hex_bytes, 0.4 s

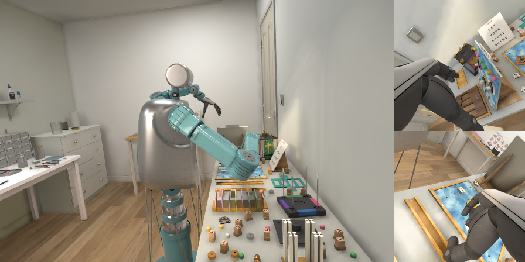R 186 442 1193, -10 99 -2, -22 0 97, 31, tips 16 15 107, 16 78 107, 6 43 74. L 89 173 1645, 0 100 0, -100 0 -4, 96, tips 15 12 123, 21 -106 124, 4 -106 125. Base. Camera 507, -1 17 99, 100 8 0

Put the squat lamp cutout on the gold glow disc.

9FA5077E58507C5478AD7800800800800800800800800800800800800800800800000800800800800800800800800800800800800
